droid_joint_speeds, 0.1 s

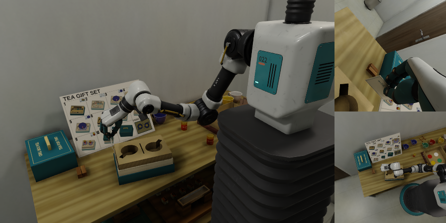R joints 5 23 114 4 -76 -2, 469 -385 184, 10 -36 -93, 99 6 8, 0, tips 15 41 125, 23 55 125, 6 52 125, -10 43 56, -22 42 51. Torso joints 437. Base. Camera 575 460 673, -35 -83 -43, -91 41 -3

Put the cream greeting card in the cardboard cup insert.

[-0.61, -0.11, 0.69, -0.42, -0.20, 0.23, 1.00, 0.000, 0.000, 0.000, 0.000, 0.000, 0.000, 0.000, 0.000, 0.000, 0.000, 0.000, 0.000, 0.000, 0.000, 0.000, 0.000, 0.000, 0.000, 0.00]
